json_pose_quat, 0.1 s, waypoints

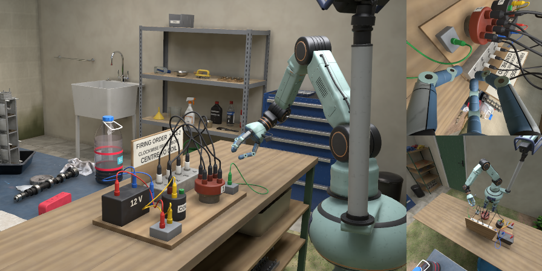R 473 -164 1015, 47 64 -61, 65 22 73, 20, tips 0 -34 147, 8 5 147, -9 4 147. Base. Camera -240 1413 1491, 47 -85 -24, -87 -49 3
{"arm": {"position": [0.473, -0.164, 1.015], "rotation": [0.049, 0.446, 0.779, 0.438], "gripper": 0.020, "thumb": [0.000, -0.034, 0.147], "index": [0.008, 0.005, 0.147], "middle": [-0.009, 0.004, 0.147]}, "base": [0.000, 0.000, 0.000]}

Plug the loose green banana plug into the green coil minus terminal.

{"arm": {"position": [0.483, -0.167, 1.010], "rotation": [0.067, 0.372, 0.838, 0.393], "middle": [-0.009, 0.005, 0.147]}}
